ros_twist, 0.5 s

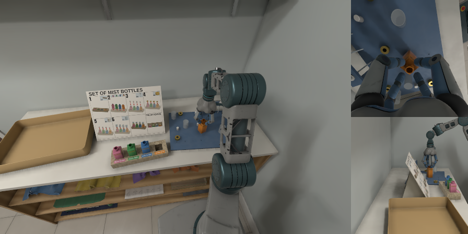R 583 -127 110, 0 0 -100, -31 95 0, 38, tips 0 -28 158, 29 0 157, 0 29 157, -29 0 157. Base. Camera 21 148 720, 71 -13 -70, -18 -98 0

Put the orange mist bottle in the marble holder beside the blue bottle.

twist: {linear: {x: 0.000, y: 0.000, z: -0.002}, angular: {x: 0.00, y: 0.00, z: 0.00}}
gripper: {position: 0.015}
thumb: {thumb_x: 0.000, thumb_y: 0.024, thumb_z: 0.000}
index: {index_x: -0.022, index_y: 0.000, index_z: 0.000}
middle: {middle_x: 0.000, middle_y: -0.024, middle_z: 0.000}
ring: {ring_x: 0.023, ring_y: 0.000, ring_z: -0.001}
cmd_vel: {linear: {x: 0.000, y: 0.000}, angular: {z: 0.000}}
